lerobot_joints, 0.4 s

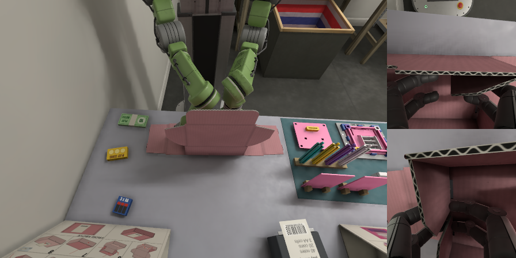R joints -20 -1 35 59 125 121 71, 481 -110 3, 0 -25 -97, 6 97 -25, 0, tips 18 -11 130, 18 4 129, -18 6 129, -18 -9 131. L joints -21 8 7 88 134 129 62, 460 52 13, 0 0 -100, 5 100 0, 38, tips 19 27 131, 18 -28 131, -18 -28 131, -18 28 130. Torso joints 745. Base. Camera 864 -86 661, -55 1 -84, 3 100 -1
{"right_j1.pos": -20.4, "right_j2.pos": -0.9, "right_j3.pos": 35.0, "right_j4.pos": 59.2, "right_j5.pos": 124.8, "right_j6.pos": 121.5, "right_j7.pos": 70.8, "right_grip.pos": 0, "right_thumb_x.pos": 18.4, "right_thumb_y.pos": -11.3, "right_thumb_z.pos": 130.4, "right_index_x.pos": 18.4, "right_index_y.pos": 4.1, "right_index_z.pos": 128.7, "right_middle_x.pos": -18.4, "right_middle_y.pos": 6.4, "right_middle_z.pos": 128.7, "right_ring_x.pos": -18.4, "right_ring_y.pos": -8.7, "right_ring_z.pos": 131.3, "left_j1.pos": -21.2, "left_j2.pos": 7.7, "left_j3.pos": 7.5, "left_j4.pos": 87.6, "left_j5.pos": 133.5, "left_j6.pos": 128.6, "left_j7.pos": 62.0, "left_grip.pos": 31, "left_thumb_x.pos": 18.8, "left_thumb_y.pos": 27.0, "left_thumb_z.pos": 130.6, "left_index_x.pos": 18.4, "left_index_y.pos": -27.5, "left_index_z.pos": 130.5, "left_middle_x.pos": -18.4, "left_middle_y.pos": -27.8, "left_middle_z.pos": 130.8, "left_ring_x.pos": -18.4, "left_ring_y.pos": 28.0, "left_ring_z.pos": 130.4, "t1.pos": 745.4, "forward.pos": 0.0, "left.pos": 0.0, "turn_left.pos": 0.0}

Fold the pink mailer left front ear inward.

{"right_j1.pos": -20.9, "right_j2.pos": 0.2, "right_j3.pos": 33.3, "right_j4.pos": 57.5, "right_j5.pos": 124.2, "right_j6.pos": 120.4, "right_j7.pos": 72.1, "right_grip.pos": 0, "right_thumb_x.pos": 18.4, "right_thumb_y.pos": -1.7, "right_thumb_z.pos": 124.6, "right_index_x.pos": 18.4, "right_index_y.pos": -8.4, "right_index_z.pos": 120.7, "right_middle_x.pos": -18.4, "right_middle_y.pos": -7.3, "right_middle_z.pos": 120.8, "right_ring_x.pos": -18.4, "right_ring_y.pos": 8.2, "right_ring_z.pos": 121.0, "left_j1.pos": -20.9, "left_j2.pos": 7.9, "left_j3.pos": 7.5, "left_j4.pos": 87.4, "left_j5.pos": 133.5, "left_j6.pos": 128.9, "left_j7.pos": 61.7, "left_grip.pos": 30, "left_thumb_x.pos": 18.8, "left_thumb_y.pos": 26.1, "left_thumb_z.pos": 130.3, "left_index_x.pos": 18.4, "left_index_y.pos": -27.6, "left_index_z.pos": 130.4, "left_middle_x.pos": -18.4, "left_middle_y.pos": -28.2, "left_middle_z.pos": 130.7, "left_ring_x.pos": -18.4, "left_ring_y.pos": 27.3, "left_ring_z.pos": 130.3, "t1.pos": 744.6, "forward.pos": -0.1, "left.pos": 0.0, "turn_left.pos": 0.0}
